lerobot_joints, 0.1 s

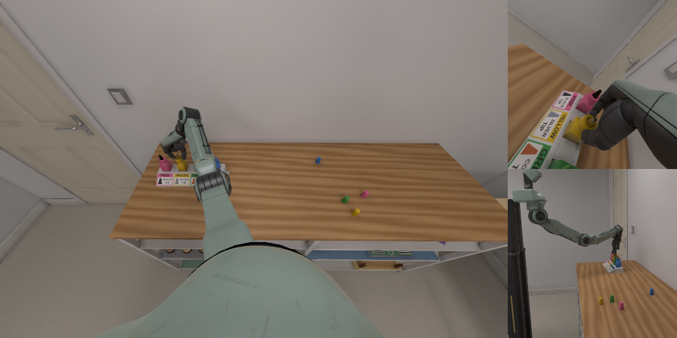R joints -27 55 52 32 -88 -58, 677 442 129, 0 0 -100, 1 100 0, 18, tips 20 30 149, 20 81 150, 9 53 80, -13 50 71. Torso joints 663. Base. Head 5 50. Camera 107 6 758, 64 5 -77, 8 -100 0
{"j1.pos": -27.3, "j2.pos": 55.0, "j3.pos": 51.8, "j4.pos": 32.2, "j5.pos": -87.6, "j6.pos": -57.8, "grip.pos": 16, "thumb_x.pos": 19.5, "thumb_y.pos": 29.8, "thumb_z.pos": 148.7, "index_x.pos": 20.1, "index_y.pos": 80.7, "index_z.pos": 150.0, "middle_x.pos": 8.6, "middle_y.pos": 53.3, "middle_z.pos": 80.0, "ring_x.pos": -13.4, "ring_y.pos": 49.9, "ring_z.pos": 70.8, "t1.pos": 662.8, "forward.pos": 0.0, "left.pos": 0.0, "turn_left.pos": 0.0, "pan.pos": 4.6, "tilt.pos": 50.4}

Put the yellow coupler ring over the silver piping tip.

{"j1.pos": -27.4, "j2.pos": 54.9, "j3.pos": 51.2, "j4.pos": 32.2, "j5.pos": -87.0, "j6.pos": -58.1, "grip.pos": 3, "thumb_x.pos": 19.8, "thumb_y.pos": 33.8, "thumb_z.pos": 148.1, "index_x.pos": 21.3, "index_y.pos": 76.4, "index_z.pos": 149.8, "middle_x.pos": 8.6, "middle_y.pos": 53.4, "middle_z.pos": 80.2, "ring_x.pos": -13.5, "ring_y.pos": 50.2, "ring_z.pos": 70.5, "t1.pos": 662.8, "forward.pos": 0.1, "left.pos": 0.0, "turn_left.pos": 0.0, "pan.pos": 4.7, "tilt.pos": 50.4}
